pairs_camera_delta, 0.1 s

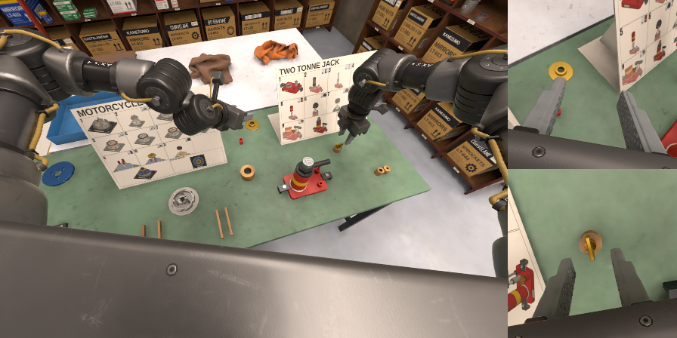R 355 -124 747, 11 48 87, 29 82 -49, 37. L -39 -178 601, 43 -29 86, 85 46 -27, 54. Base. Camera 671, 0 -51 -86

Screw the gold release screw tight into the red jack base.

R: position x=-1 y=+0 z=-1 rotation rx=+0.3 ry=+0.1 rz=+0.0 | L: position x=+0 y=+0 z=-1 | base forward=+0 left=+0 turn_left=+0.0
